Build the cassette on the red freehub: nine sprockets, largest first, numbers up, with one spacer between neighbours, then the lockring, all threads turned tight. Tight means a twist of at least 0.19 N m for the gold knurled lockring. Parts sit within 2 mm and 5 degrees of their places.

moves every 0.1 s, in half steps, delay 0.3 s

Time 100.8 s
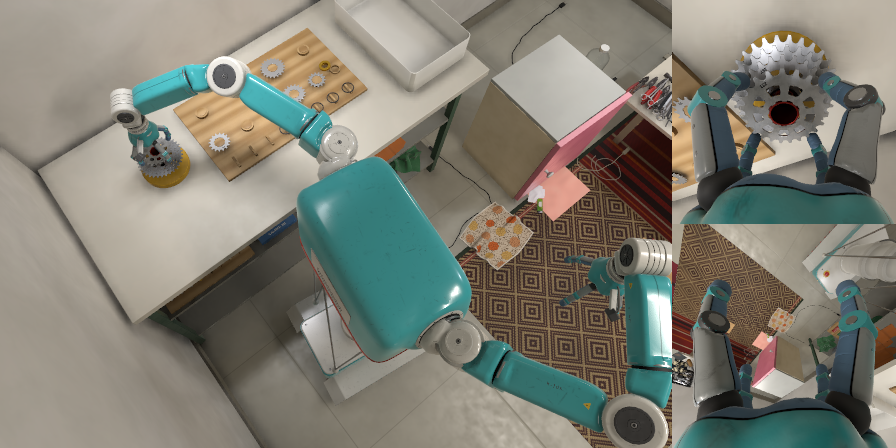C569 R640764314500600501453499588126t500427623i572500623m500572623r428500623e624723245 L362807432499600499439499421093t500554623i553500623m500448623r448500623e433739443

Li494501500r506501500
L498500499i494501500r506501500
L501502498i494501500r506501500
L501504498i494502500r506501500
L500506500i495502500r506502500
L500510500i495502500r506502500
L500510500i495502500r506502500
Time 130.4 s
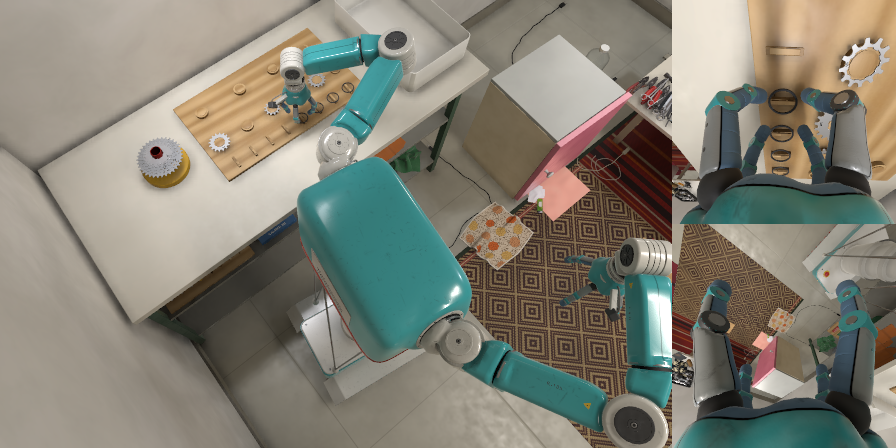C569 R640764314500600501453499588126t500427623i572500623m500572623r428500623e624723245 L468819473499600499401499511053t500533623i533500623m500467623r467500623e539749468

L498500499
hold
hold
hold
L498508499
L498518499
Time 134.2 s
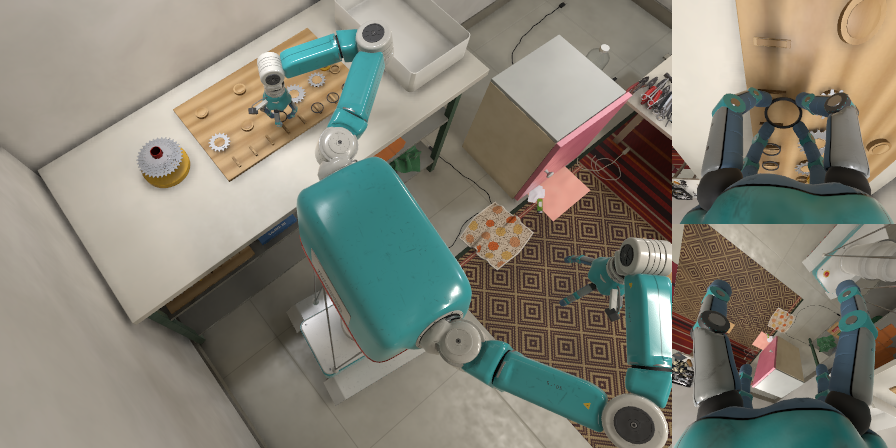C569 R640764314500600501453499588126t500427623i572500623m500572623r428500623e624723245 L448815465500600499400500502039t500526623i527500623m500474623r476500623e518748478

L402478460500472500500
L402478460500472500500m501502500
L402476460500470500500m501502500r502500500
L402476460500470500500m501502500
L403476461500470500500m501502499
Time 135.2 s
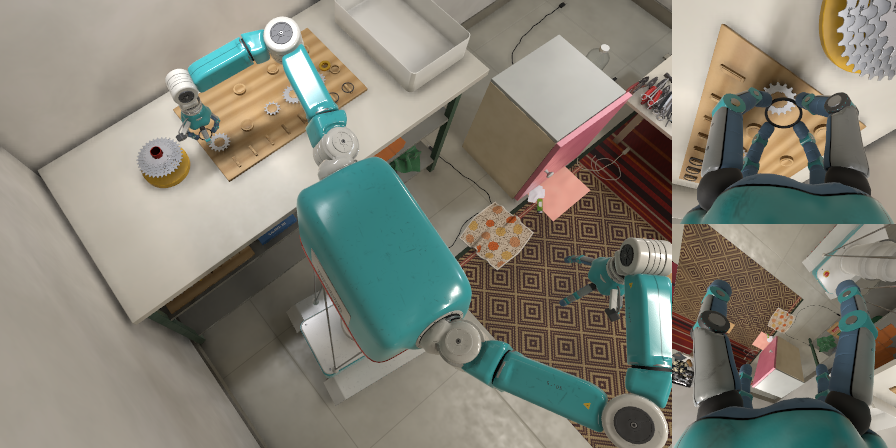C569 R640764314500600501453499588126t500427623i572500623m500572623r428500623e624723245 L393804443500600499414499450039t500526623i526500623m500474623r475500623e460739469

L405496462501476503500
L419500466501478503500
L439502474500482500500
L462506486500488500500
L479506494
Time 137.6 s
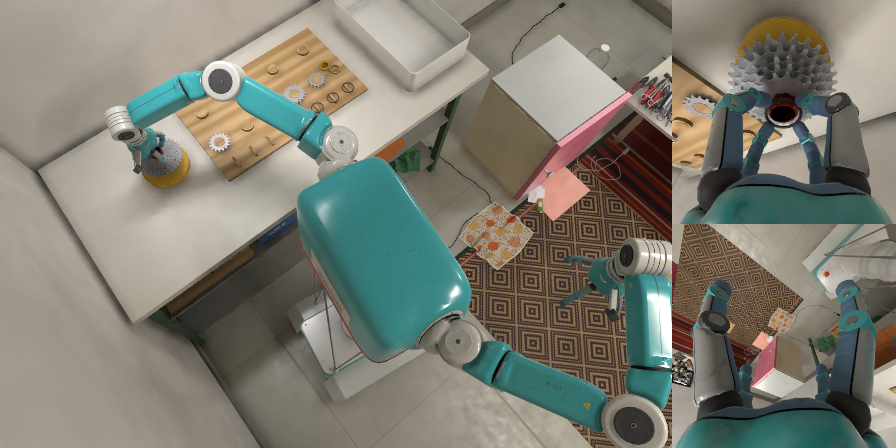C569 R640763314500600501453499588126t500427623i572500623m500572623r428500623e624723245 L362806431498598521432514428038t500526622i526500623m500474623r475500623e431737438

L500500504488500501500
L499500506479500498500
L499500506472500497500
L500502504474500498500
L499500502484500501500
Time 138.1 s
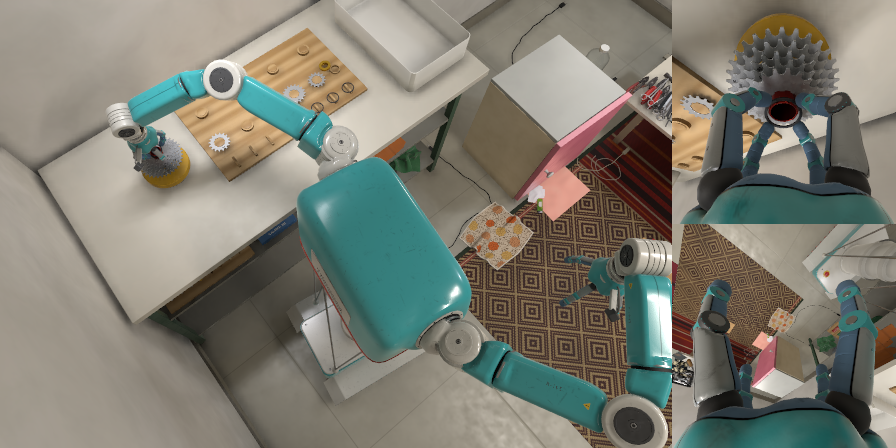C569 R640764314500600501453499588126t500427623i572500623m500572623r428500623e624723245 L362806432498599512432508427038t500526622i527500623m500474623r476500623e432738440

L501500498
hold
hold
L498498499
hold
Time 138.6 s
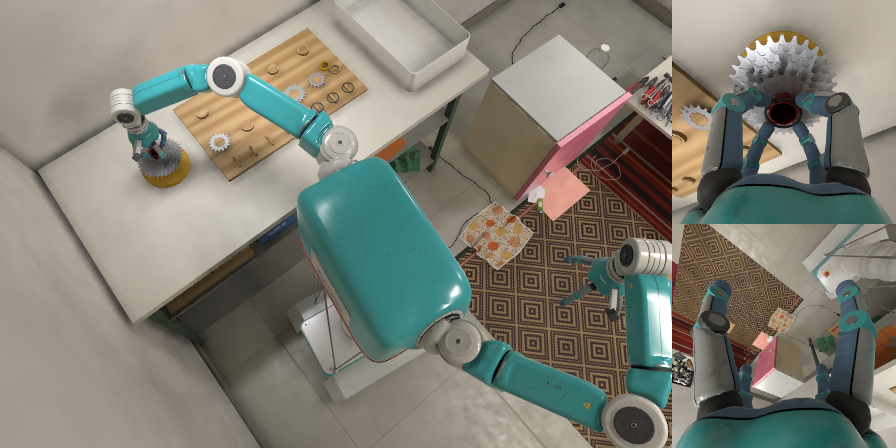C569 R640764314500600501453499588126t500427623i572500623m500572623r428500623e624723245 L362807432498600499432499427038t500526622i527500623m500474623r475500623e433739443

hold
L500500500
L501502498
L501504498
L500504500
L498506499r503501499
L498504499t500499500m500501500r502500499
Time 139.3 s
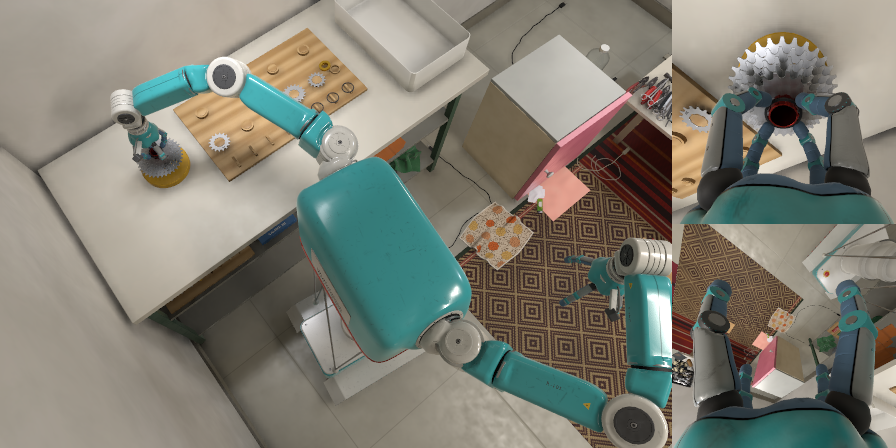C569 R640764314500600501453499588126t500427623i572500623m500572623r428500623e624723245 L362807432498600499432499427038t500526622i527500623m500474623r475500623e433739442

L500502500i499500500r501500500
Lt500501500i501500500m500499500r499500500
Lt500502500i502500500m500498500r498500500
Lt500504500i503500500m500497500r497500500
Lt500503500i503500500m500497500r497500500
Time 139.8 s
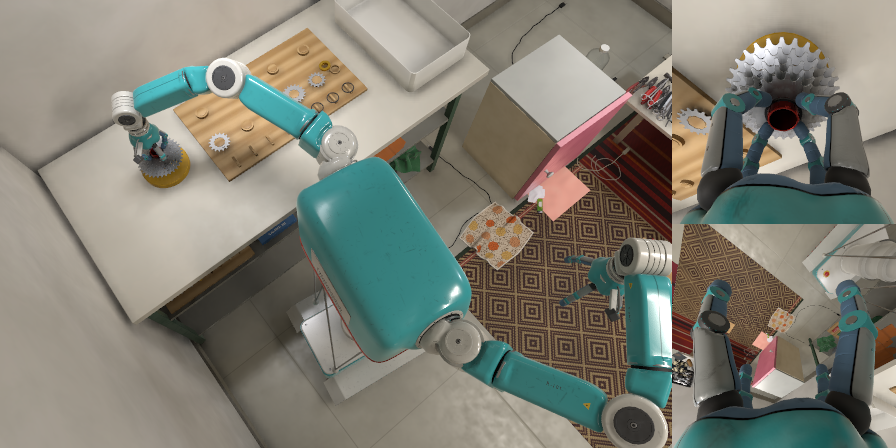C569 R640764314500600501453499588126t500427623i572500623m500572623r428500623e624723245 L362809432499600499432499427039t500526623i527500623m500474623r475500623e433740442

Li502500500r495500500
Lt500501500m500498500
Li501500500
Lr499500500
Lt500501500m500499500
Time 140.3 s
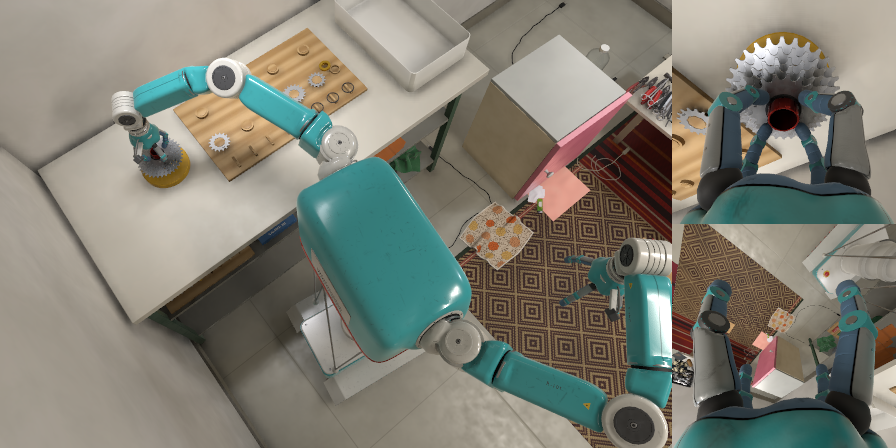C569 R640764314500600501453499588126t500427623i572500623m500572623r428500623e624723245 L362809432499600499432499427046t500530623i530500623m500470623r470500623e433740442

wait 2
L500482500t500509500i509500500m500491500r491500500
L502466501t500517500i517500500m500483500r483500500
L515462510500502500500t500517500i518500500m500482500r482500500
L532464521500504500500
L559474538501506498500
L582486554499508497500
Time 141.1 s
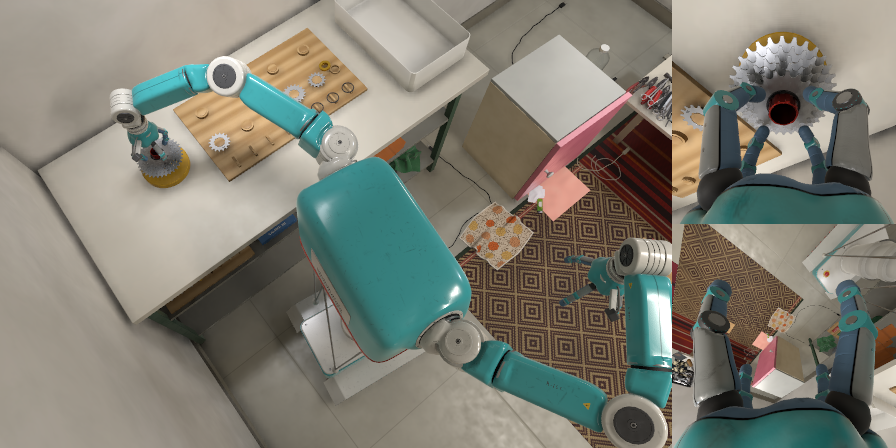C569 R640763314500600501453499588126t500427623i572500623m500572623r428500623e624723245 L362804432498600499432498427070t500542623i541500623m500459623r459500624e435738444

L592494562498510499500
L593500560500512500500
L591506559501512498500
L591512559501512498500
L590516558498514499500
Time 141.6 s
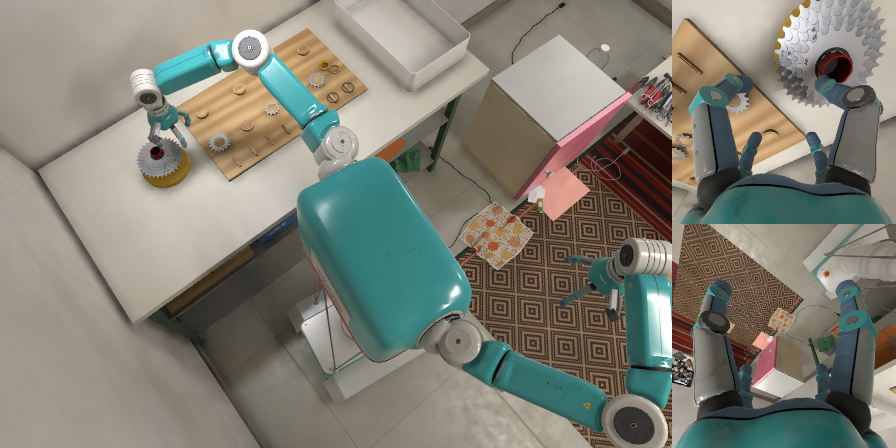C569 R640764314500600501453499588126t500427623i572500623m500572623r428500623e624723245 L382800445498600499427498432086t500550623i550500623m500450623r450500623e455737465

L591518559498516499500
L590520558501514498500
L590522558501514498500e590522525
L588522557500514500500
L590522558500514500500
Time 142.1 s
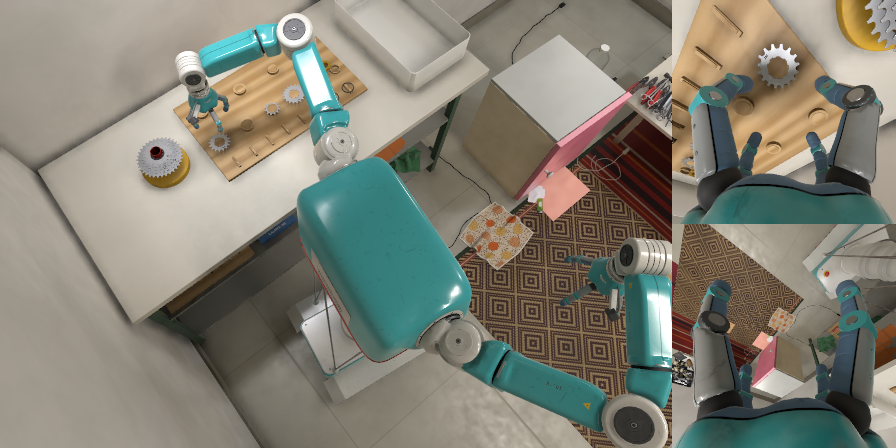C569 R640764314500600501453499588126t500427623i572500623m500572623r428500623e624723245 L407805461499600499418498443086t500550623i550500623m500450623r450500623e481742478

L590520561499516497500
L590518558499516497500
L588516557500512500500
L589514560500512500500
L590510561501512498500
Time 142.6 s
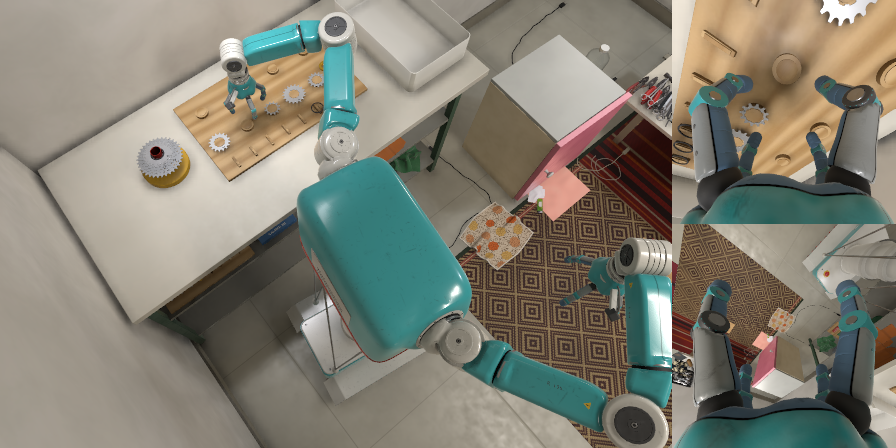C569 R640764314500600501453499588126t500427623i572500623m500572623r428500623e624723245 L432811478499600499411499455086t500550623i550500623m500450623r450500623e507746480

L588508557501512498500
L569512546500510500500
L547520530500508500500
L525522517501506498500
L508518506
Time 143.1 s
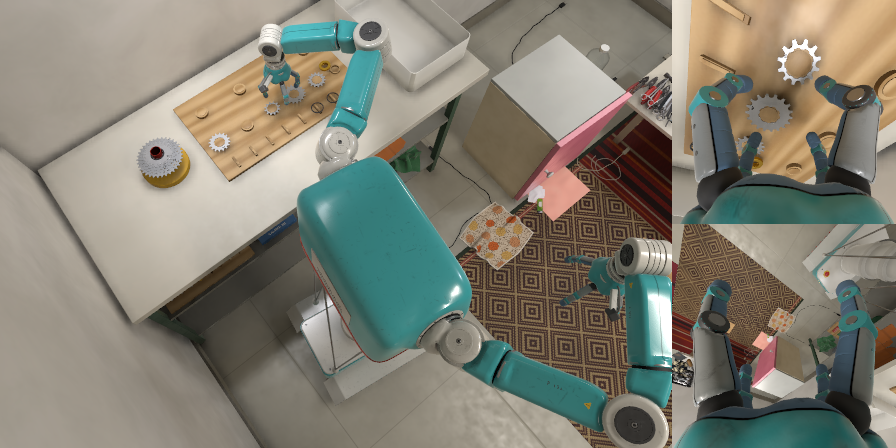C569 R640764314500600501453499588126t500427623i572500623m500572623r428500623e624723245 L458816494499600499406499466087t500550623i550500623m500450623r450500623e527748475

L500508500
L498502499
L498500499
hold
hold
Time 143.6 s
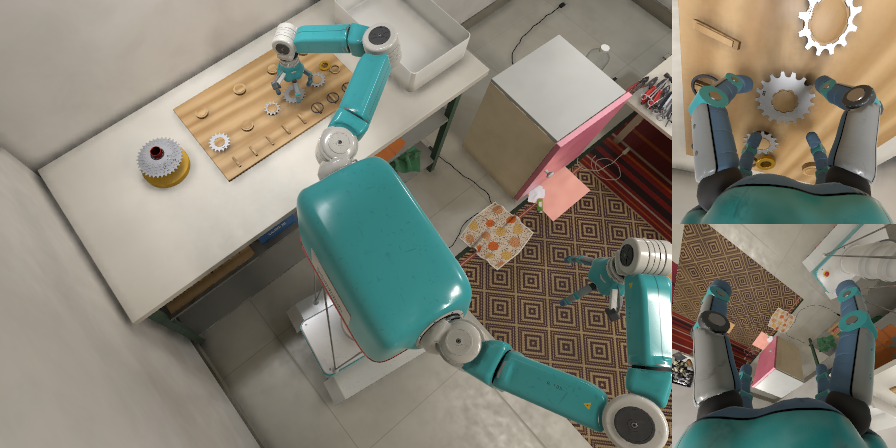C569 R640764314500600501453499588126t500427623i572500623m500572623r428500623e624723245 L462820497500600499405500468087t500550623i550500623m500450623r450500623e529750474

hold
L498498499
hold
hold
L498498499
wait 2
L496508498500498500500
L496518498500494500500
L497522501500492500500
L498522499500492500500
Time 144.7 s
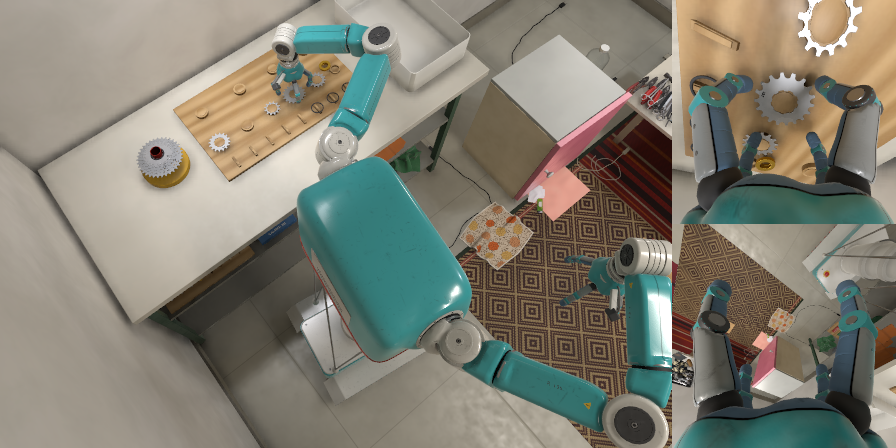C569 R640764314500600501453499588126t500427623i572500623m500572623r428500623e624723245 L462820497500600500405500468087t500550623i550500623m500450623r450500623e528750474

L498516499500492500500
L500510500500494500500
hold
hold
L498498499t500495500i495500500m500504500r504500500
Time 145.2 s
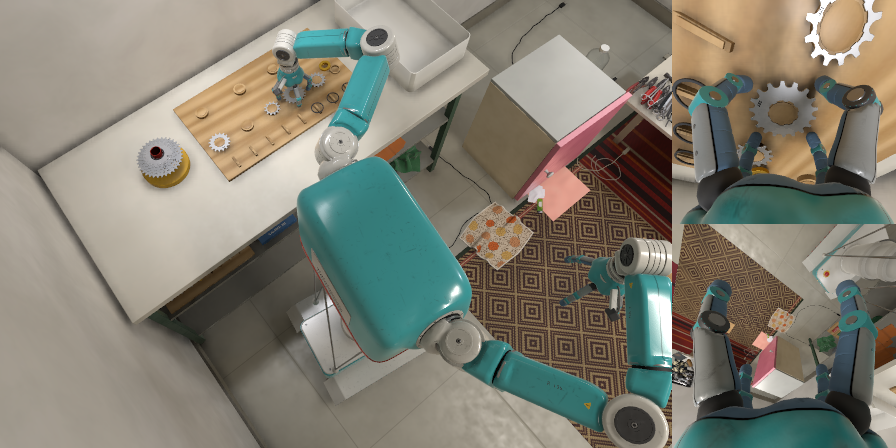C569 R640764314500600501453499588126t500427623i572500623m500572623r428500623e624723245 L461826497500600499408499461087t500550623i550500623m500450623r450500623e528753475

Lt500494500m500505500r505500500
Li495500500m500505500
Lt500495500i495500500m500505500r505500500
Li495500500m500505500r505500500
Lt500500501i499500500m500501500r501500500
Lt500498500i496500500m500505500r504500500
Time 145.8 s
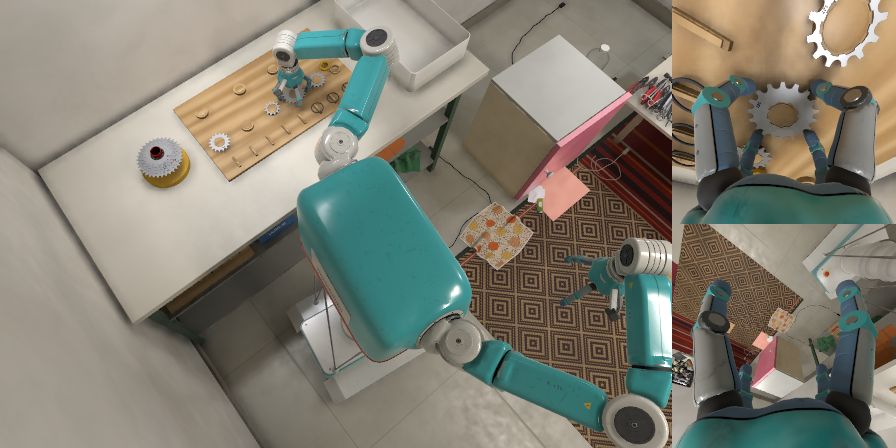C569 R640764314500600501453499588126t500427623i572500623m500572623r428500623e624723245 L461827497499600499408499461077t500544623i545500623m500454623r454500623e528753475

hold
Lt500497500i495500500
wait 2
L498490499
L498480499r503500499
L493466496
L485458490
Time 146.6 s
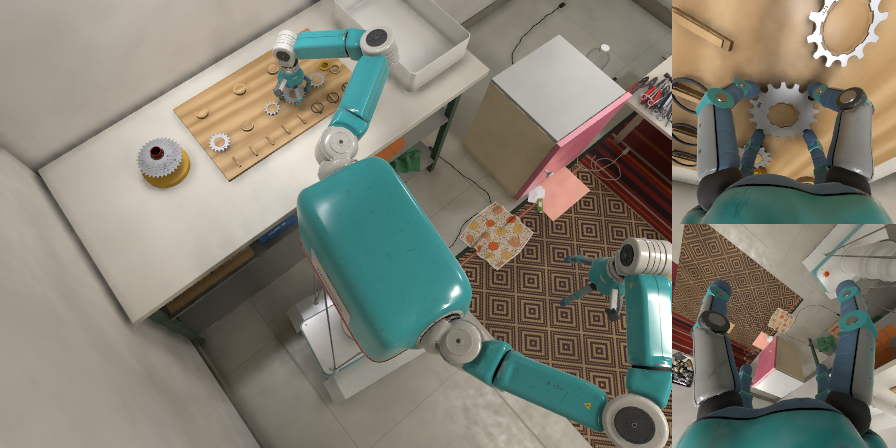C569 R640764314500600501453499588126t500427623i572500623m500572623r428500623e624723245 L461827497500600499408499461071t500541623i542500623m500457623r458500623e528753475

L461456471500496500500
L433462455500494500500
L419476446501492498500
L417486443500488500500
L417488443500486500500
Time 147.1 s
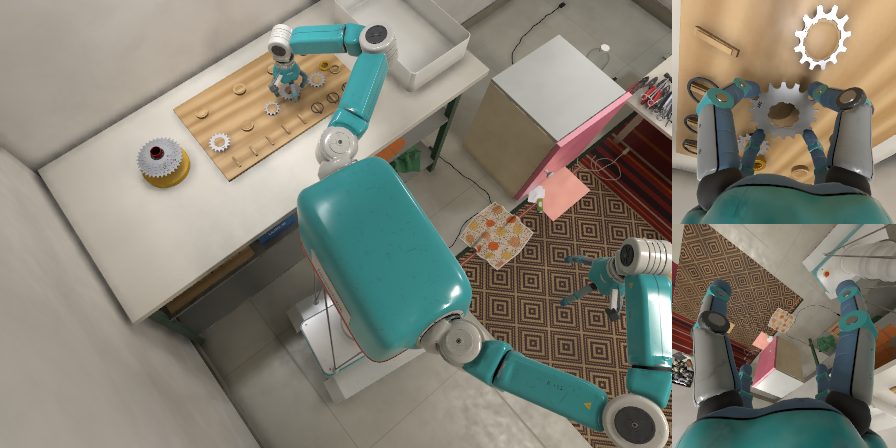C569 R640764314500600501453499588126t500427623i572500623m500572623r428500623e624723245 L455817493499600500409499459071t500541623i542500623m500457623r458500623e523748476

L417486443500484500500e422504513
L417484443500484500500
L414480444499482502500
L417480443499480502500
L419480444500480500500
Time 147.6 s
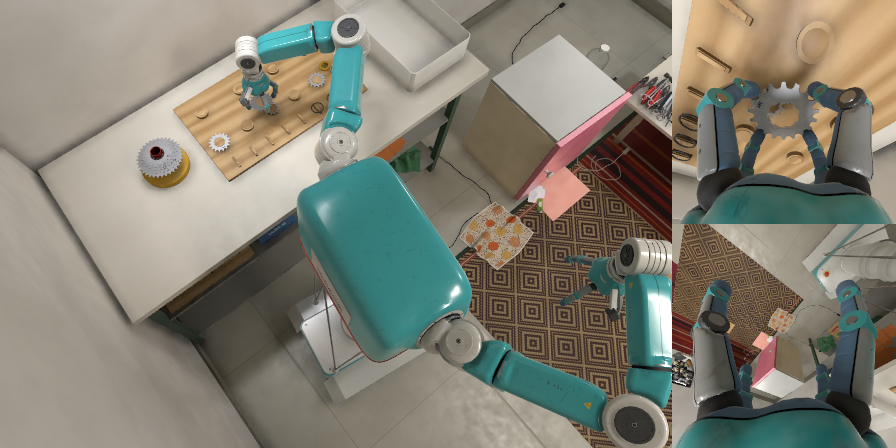C569 R640764314500600501453499588126t500427623i572500623m500572623r428500623e624723245 L432813477500600500414500448071t500541623i542500623m500457623r458500623e502747480

L417478443500480500500
L418478446500480500500
L419480444500480500500
L419480444499480502500
L417480443499480502500
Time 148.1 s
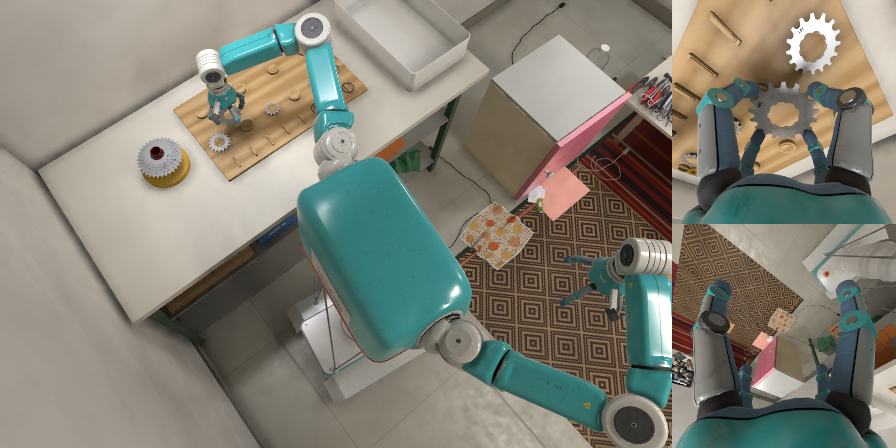C569 R640764314500600501453499588126t500427623i572500623m500572623r428500623e624723245 L409808462500600500426500433071t500542623i542500623m500457623r458500623e477743477

L418482446500482500500
L416484445500482500500
L417488443499482502500
L419494444499484502500
L419498446500486500500
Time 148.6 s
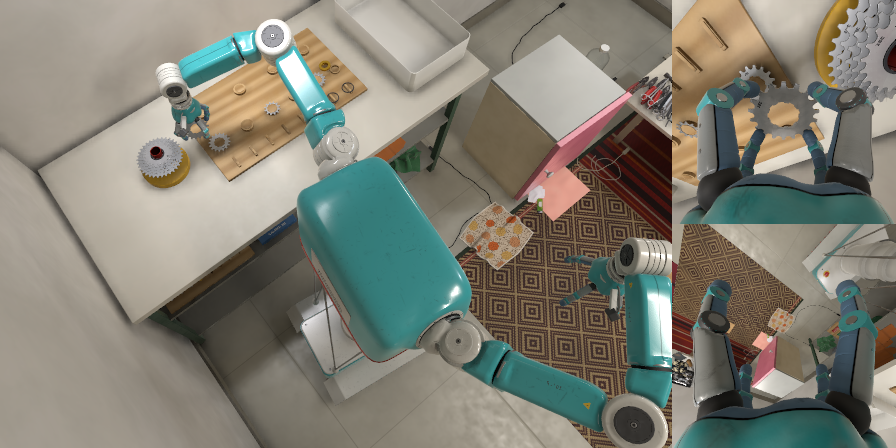C569 R640764314500600501453499588126t500427623i572500623m500572623r428500623e624723245 L387803446500600499439499421071t500541623i542500623m500457623r458500623e453737464

L432500453500488500500
L447502462501488503500
L466504479
L483506489500498500500
L491504496
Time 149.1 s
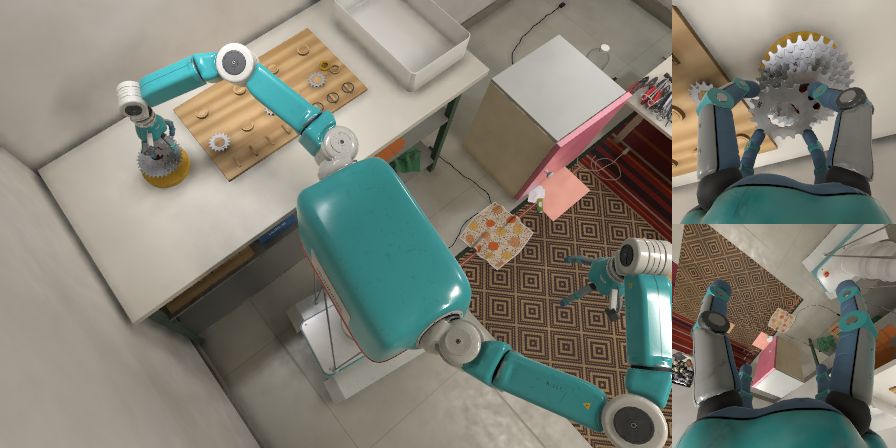C569 R640763314500600501453499588126t500427623i572500623m500572623r428500623e624723245 L366802432500600499451499413071t500542623i542500623m500457623r458500623e435737445

L496502498
L500500500
hold
hold
hold
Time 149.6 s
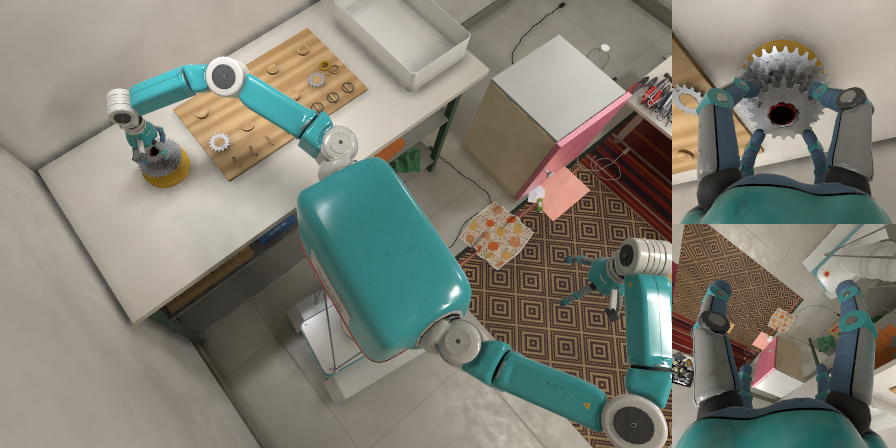C569 R640763314500600501453499588126t500427623i572500623m500572623r428500623e624723245 L362804429500600499453499412071t500541623i542500623m500457623r458500623e433738441

hold
hold
hold
L502498501
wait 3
L500498500512500504500
L502500501522500504500
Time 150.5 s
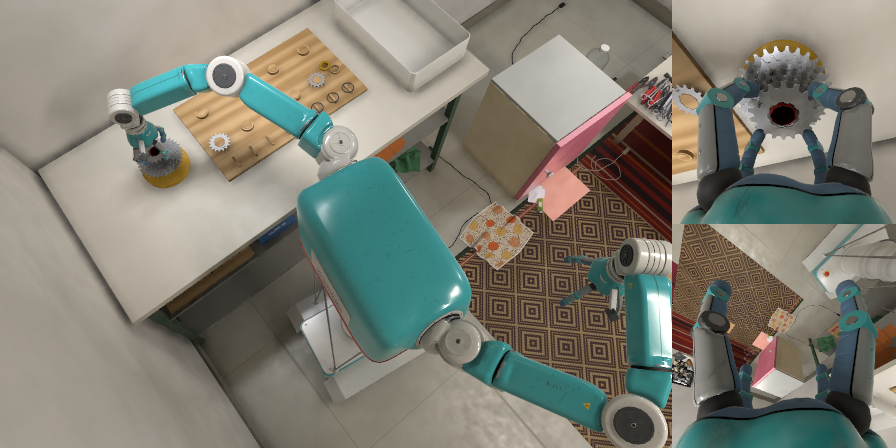C569 R640764314500600501453499588126t500427623i572500623m500572623r428500623e624723245 L363804430500600499453499412071t500541623i542500623m500457623r458500623e433738442

L502504501526500506500
L500504500523500507500
L499506502515500505500
L499504502
L498502504
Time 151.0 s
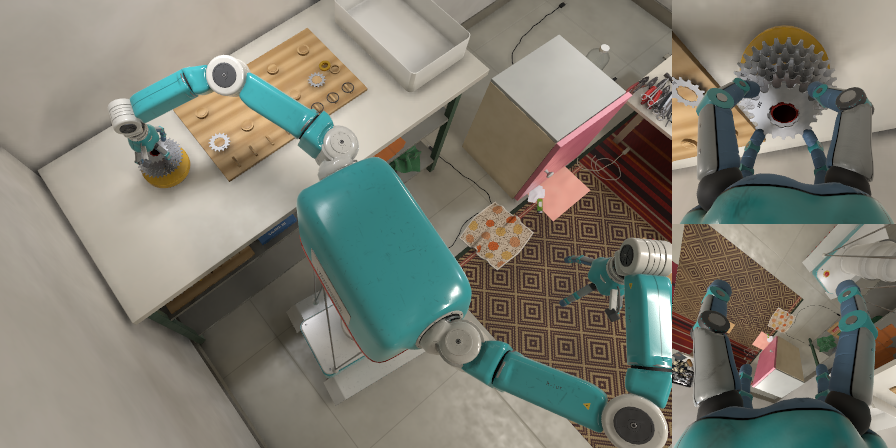C569 R640764314500600501453499588126t500427623i572500623m500572623r428500623e624723245 L363805431495599516452512413071t500542623i542500623m500457623r458500623e433736441

L497500505
L497500505
L497498505498500499500
L499498506488500496500
L499500506479500492500
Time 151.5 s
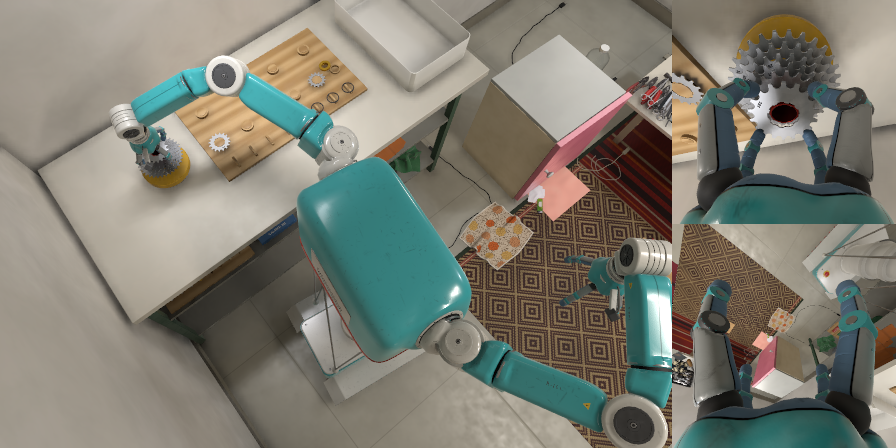C569 R640764314500600501453499588126t500427623i572500623m500572623r428500623e624723245 L362806431494598519452514413071t500542623i542500623m500457623r458500623e433736441

L499500506475500492500
L498500504477500493500
L499500502485500495500
L501500498
hold
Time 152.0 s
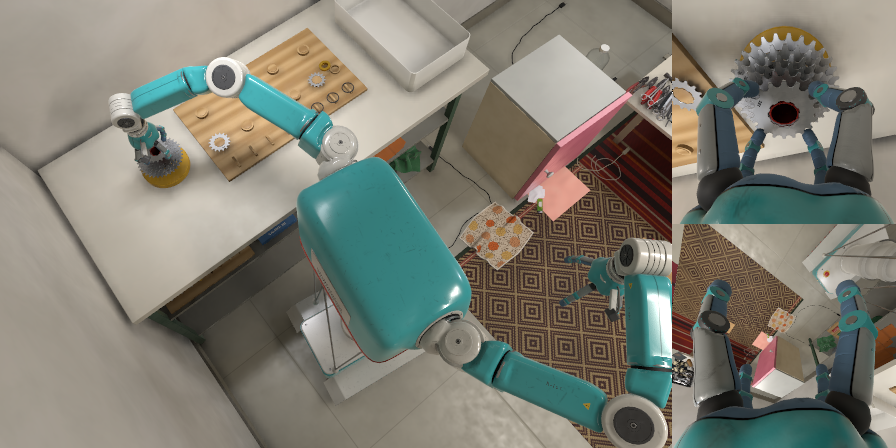C569 R640764314500600501453499588126t500427623i572500623m500572623r428500623e624723245 L362806432500600502453501412071t500542624i542500623m500458623r458500623e433739442

hold
L500498500
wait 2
L501500498
L499502497
L499504497
L500504500
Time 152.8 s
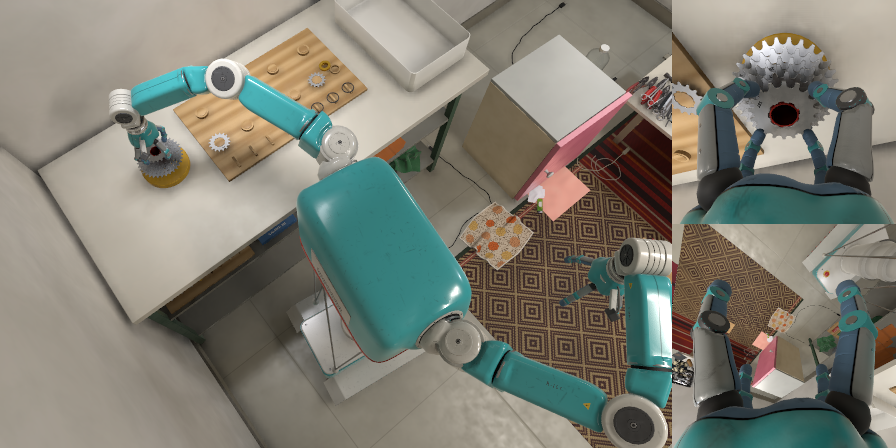C569 R640764314500600501453499588126t500427623i572500623m500572623r428500623e624723245 L362807432501600499453500412071t500542624i542500623m500458623r458500623e432739441

L500504500
L500506500i497500499m500503499r502500500
Lt500499500i499500500m500501500r501500500
Lt500501500i501500500m500499500r499500500
Lt500502500i502500500m500498500r498500500
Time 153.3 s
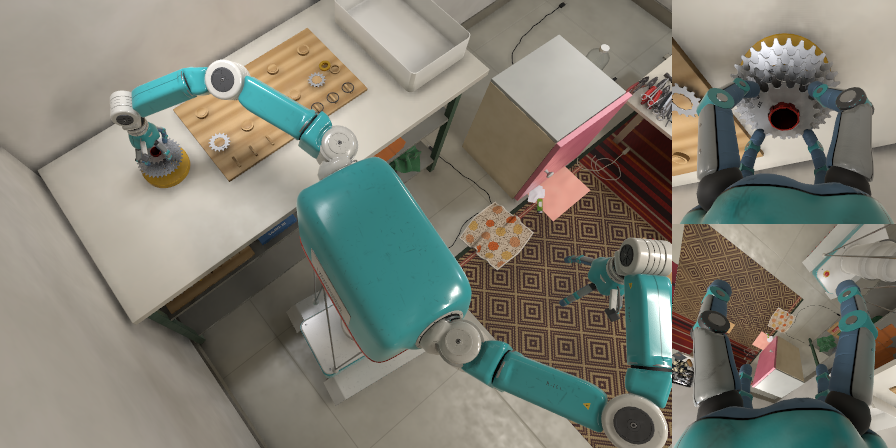C569 R640764314500600501453499588126t500427623i572500623m500572623r428500623e624723245 L362809432501600499453500412071t500542624i542500623m500457623r457500623e432740441

Lt500504500i504500500m500497500r496500500
Lt500505500i505500500m500495500r495500500
Lt500505500m500496500r496500500
Li503500500
hold
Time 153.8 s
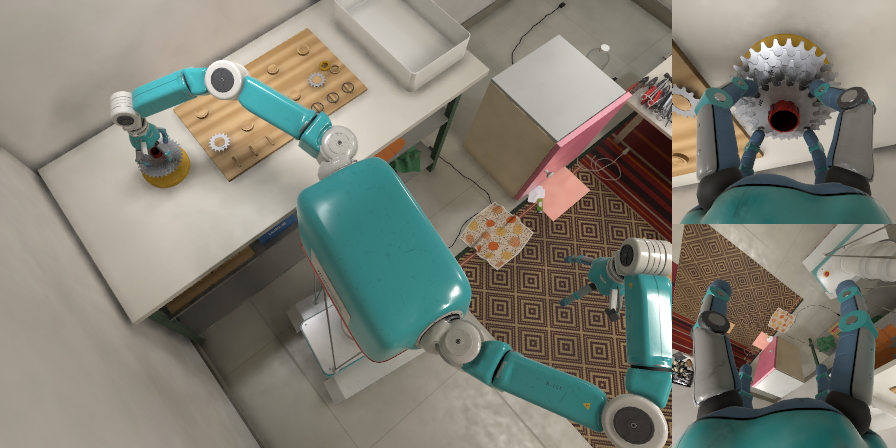C569 R640764314500600501453499588126t500427623i572500623m500572623r428500623e624723245 L362809432501600499453500412078t500546624i545500623m500454623r454500623e432740441

hold
L500482500t500496500i496500500m500504500r505500501
L502466501t500488500i488500500m500512500r512500501
L515460505500504500500m500512500r512500500
L535464515500506500500t500489500i489500500m500511500r511500500
L564474529500512500500t500492498i489500498m500511498r511500498
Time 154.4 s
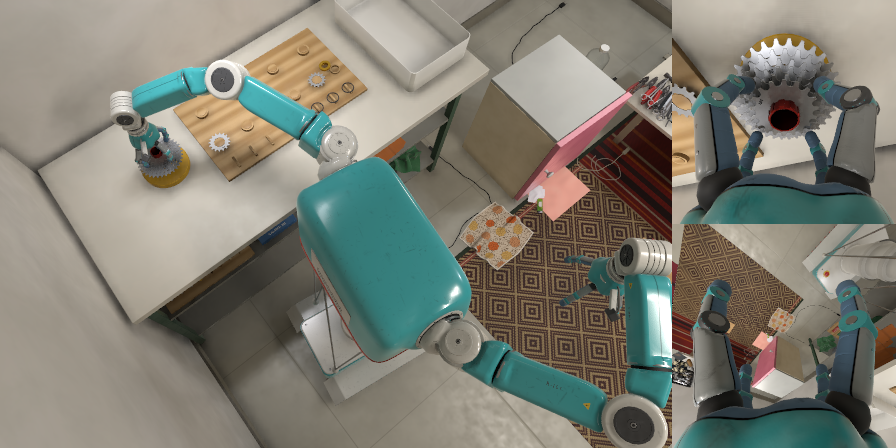C569 R640763314500600501453499588126t500427623i572500623m500572623r428500623e624723245 L362806432501600499453499412080t500547624i546500623m500454623r454500623e433739442

L588486539500518500500t500496500i497500500m500503500r503500500
L599494543500522500500t500492498i490500498m500510498r510500498
L602498542498524499500t500501501i501500501m500499501r498500501
L600504541498526499500t500502500
L599510543501528498500i504500501
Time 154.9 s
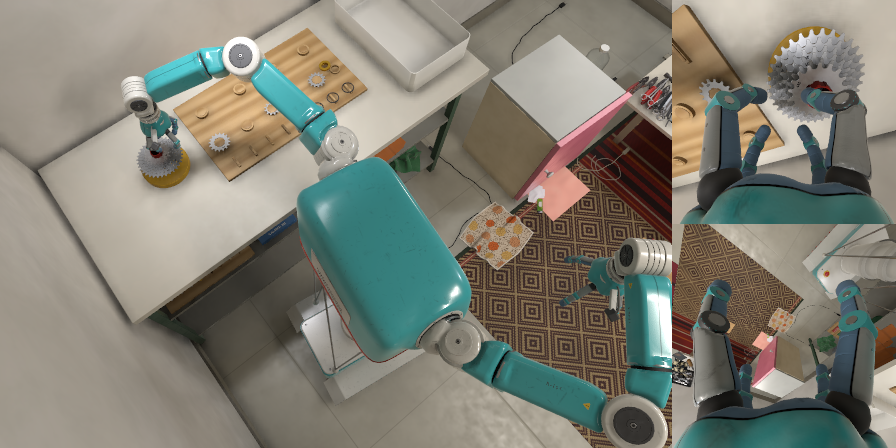C569 R640764314500600501453499588126t500427623i572500623m500572623r428500623e624723245 L378800439500600499443499418051t500532623i532500623m500468623r468500623e450736461

L599514543501530498500r498500500
L598516542501530498500
L598518542501532498500m500499500
L598518542498532499500
L597518544498534499500e606522517
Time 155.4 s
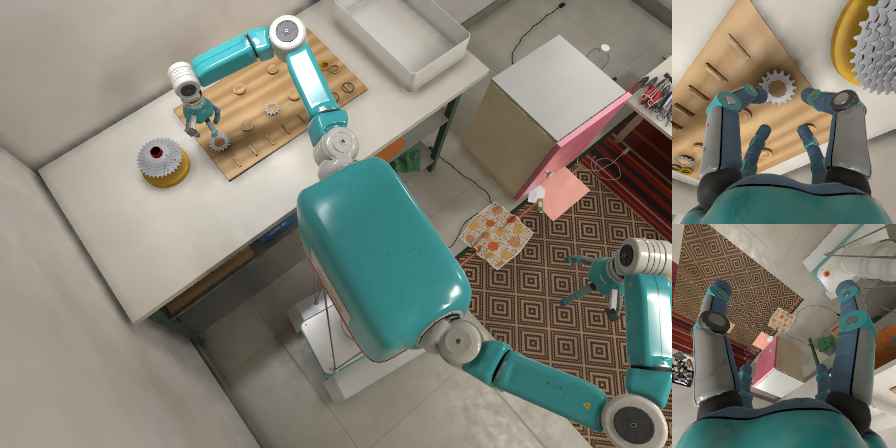C569 R640764314500600501453499588126t500427623i572500623m500572623r428500623e624723245 L406803451499600499424499436052t500533623i533500623m500468623r467500623e477742476

L595520543501534498500e601520508
L596520541501532498500
L598518542500532500500
L598516542500532500500
L598516542501530498500
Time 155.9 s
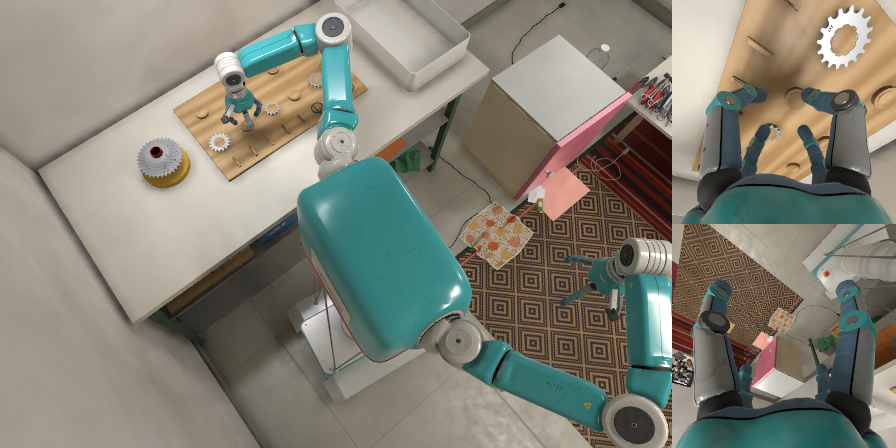C569 R640763314500600501453499588126t500427623i572500623m500572623r428500623e624723245 L436809464500600499406499465053t500533623i533500623m500467623r467500623e506747480

L598514542501530498500
L595510543500528500500
L597508544500526500500
L594508540501524498500
L575512533501520498500
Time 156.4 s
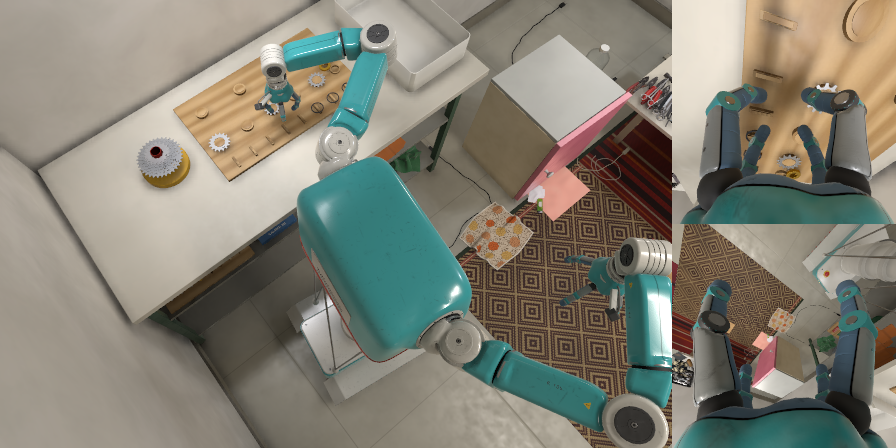C569 R640764314500600501453499588126t500427623i572500623m500572623r428500623e624723245 L460814474499600499400499491053t500533623i533500623m500467623r467500623e535748471

L553518524500518500500
L527522513
L509518504501504498500
L500510500
L498504499
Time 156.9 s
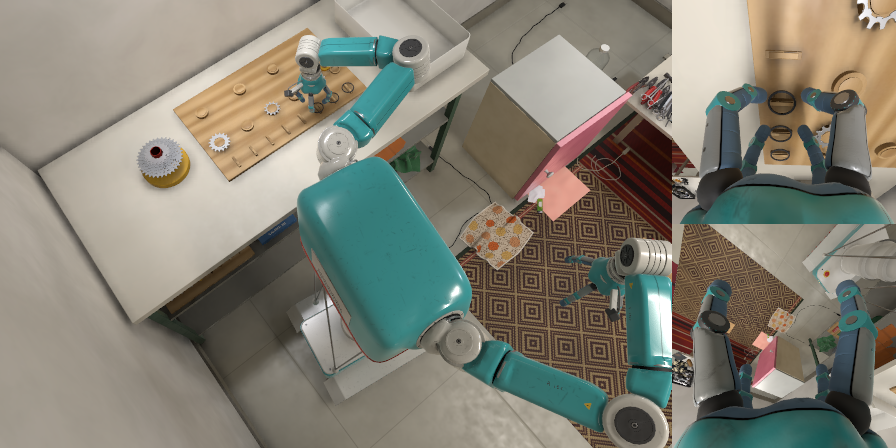C569 R640764314500600501453499588126t500427623i572500623m500572623r428500623e624723245 L481818483499600499401499511053t500533623i533500623m500467623r467500623e549750461

L498500499
hold
hold
hold
hold
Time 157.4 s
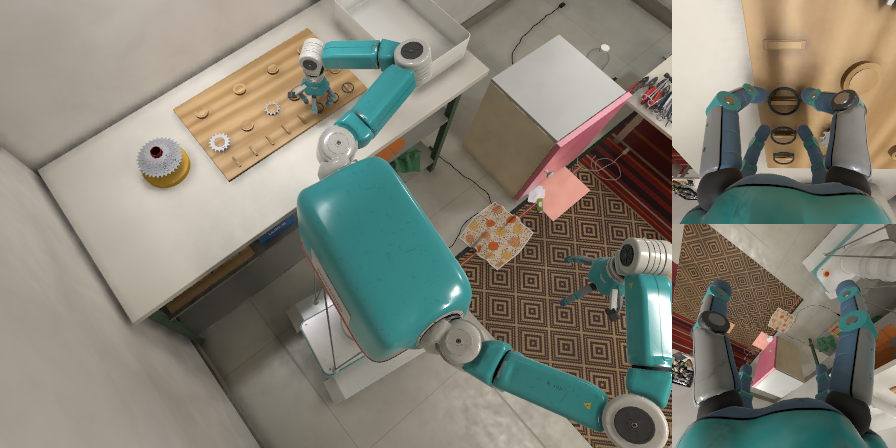C569 R640764314500600501453499588126t500427623i572500623m500572623r428500623e624723245 L481821483500600500401500512053t500533623i533500623m500467623r467500623e549751462

L496498498
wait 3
L498508499
L498518499
L498522499
L498520499
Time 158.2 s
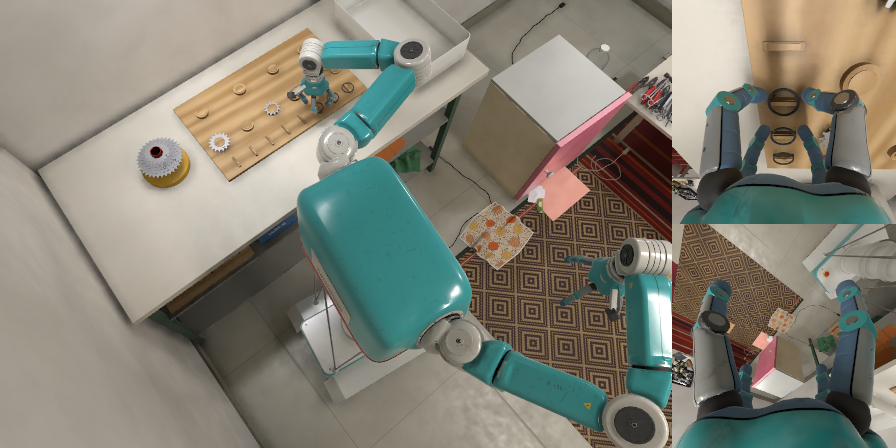C569 R640764314500600501453499588126t500427623i572500623m500572623r428500623e624723245 L481821483500600499401500512053t500533623i533500623m500467623r467500623e548751462

L498516499499500502500
L498510499
hold
hold
L500498500t500496500i495500500m500505500r504500500
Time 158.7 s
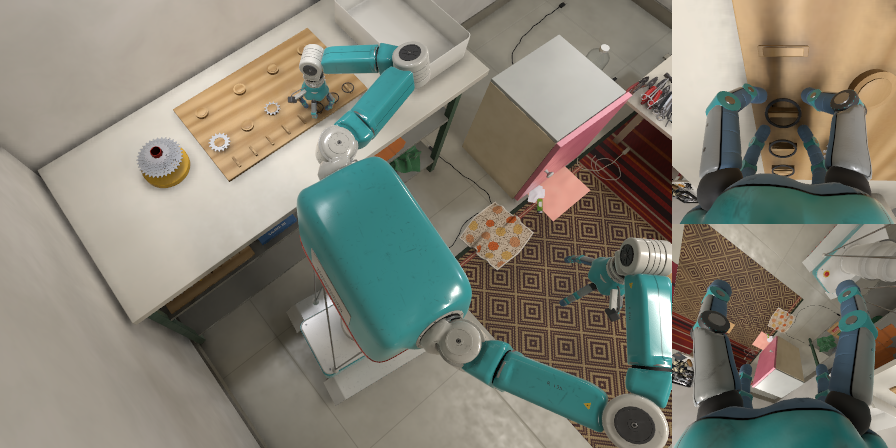C569 R640764314500600501453499588126t500427623i572500623m500572623r428500623e624723245 L480827483499600499401499512053t500533623i533500623m500467623r467500623e548755462

Lt500490500r505500500
Lt500496500i495500500m500505500r505500500
Lt500495500i495500500m500505500r505500500
Lt500497500i495500500m500505500r505500500
Li496500499m500504499r504500499
Lt500498499i497500498m500504498
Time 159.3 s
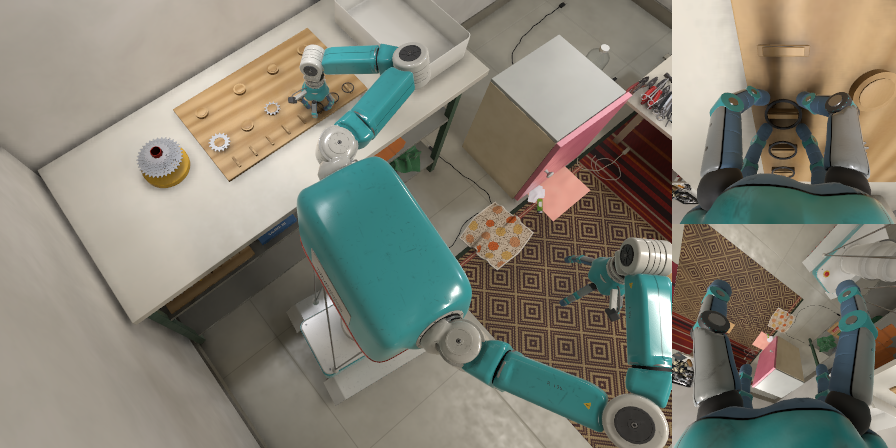C569 R640764314500600501453499588126t500427623i572500623m500572623r428500623e624723245 L481827483499600499401499512042t500527623i528500623m500472623r471500623e548755462

Lt500498499
Lm500503499
hold
Li498500500
L498496499
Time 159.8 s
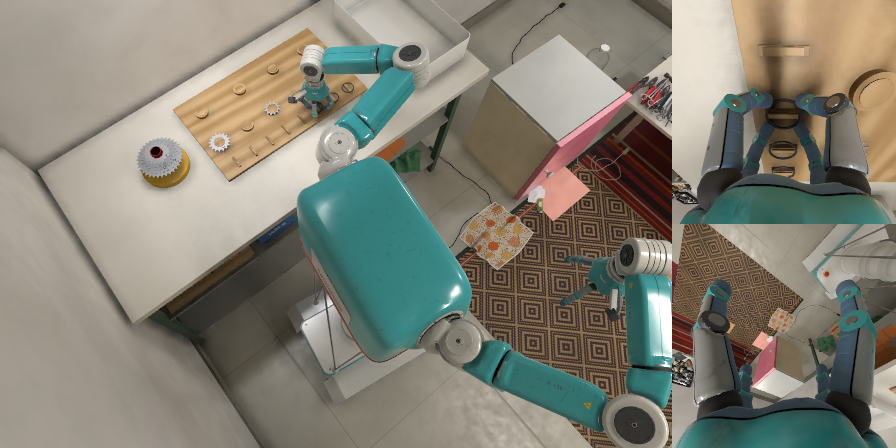C569 R640764314500600501453499588126t500427623i572500623m500572623r428500623e624723245 L481827483499600499401499512038t500525623i525500622m500474623r474500623e548755462

L498490499
L498482499
L493468496
L482456491
L451456478500496500500
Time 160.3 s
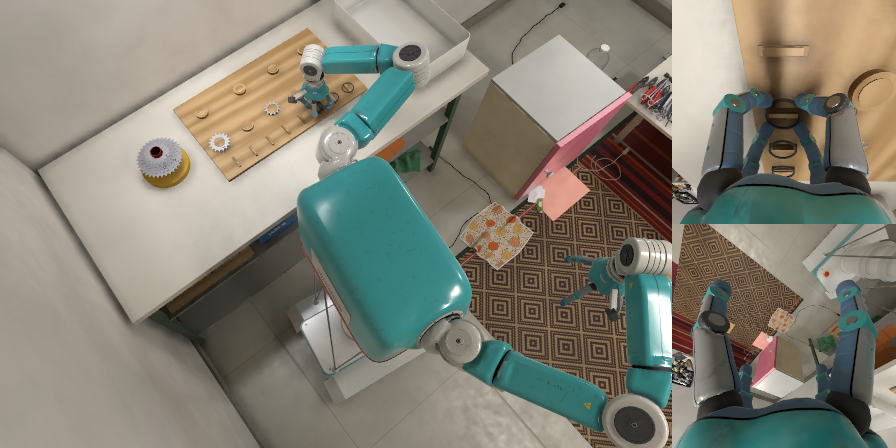C569 R640764314500600501453499588126t500427623i572500623m500572623r428500623e624723245 L481826483499600499401499512038t500525623i526500623m500474623r474500623e548754462

L419464464500492500500
L403476456500488500500
L400486455500486500500
L398488454500482500500
L398486454500478500500
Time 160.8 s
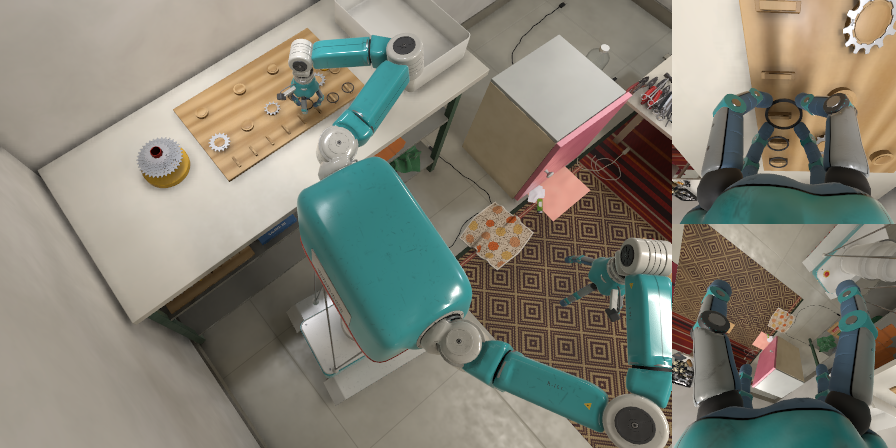C569 R640764314500600501453499588126t500427623i572500623m500572623r428500623e624723245 L468816478499600499400499508038t500525623i526500623m500474623r474500623e537749470

L400482455500476500500
L400480455499474502500
L400480455499474502500
L400480455500474500500
L400480455500472500500
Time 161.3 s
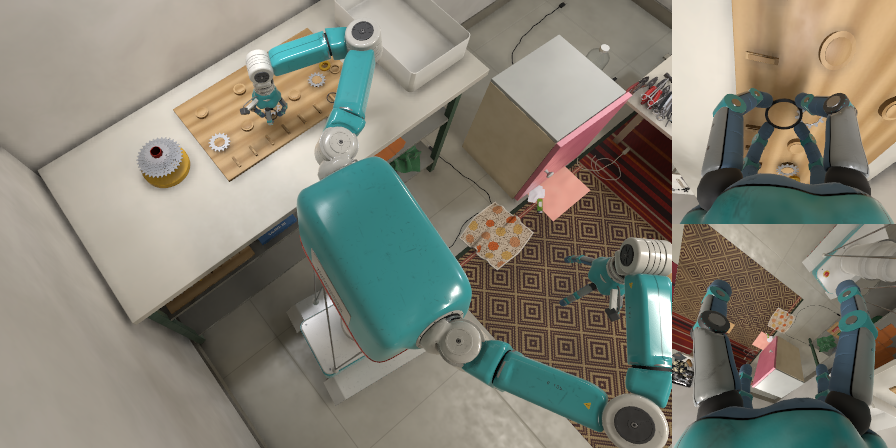C569 R640764314500600501453499588126t500427623i572500623m500572623r428500623e624723245 L437812464499600499401499485038t500525623i526500623m500474623r474500623e508748480

L400480455499472502500
L402478455499472502500
L402478455500472500500
L400480455500472500500
L400484455499474502500
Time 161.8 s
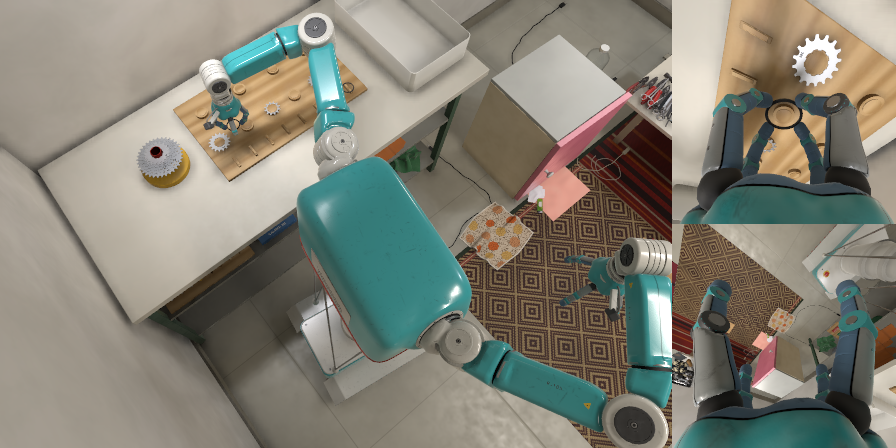C569 R640764314500600501453499588126t500427623i572500623m500572623r428500623e624723245 L413807452499600499407499463038t500525623i526500623m500474623r474500623e478744477

L400484455501474503500
L400486455501476503500
L400490455499478502500
L403496456500480500500
L419502464502482501500
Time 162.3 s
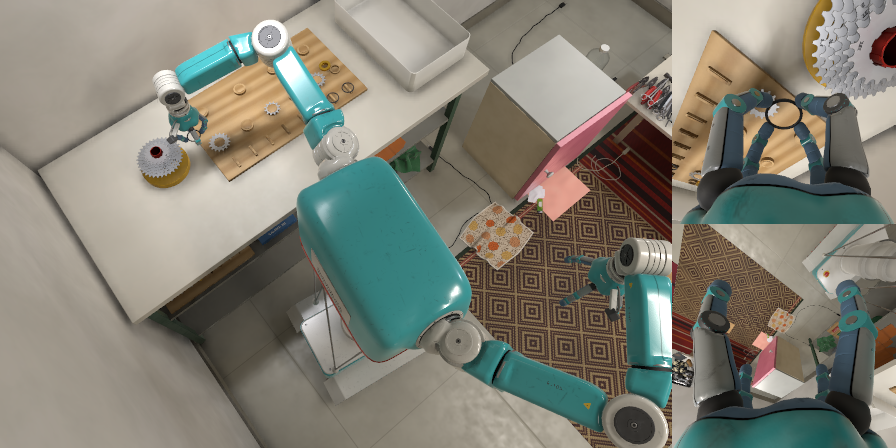C569 R640764314500600501453499588126t500427623i572500623m500572623r428500623e624723245 L385802440499600499420499440038t500525623i526500623m500474623r474500623e451736461

L439504474501484503500
L461504485
L479506492
L491504496500498500500
L497502501
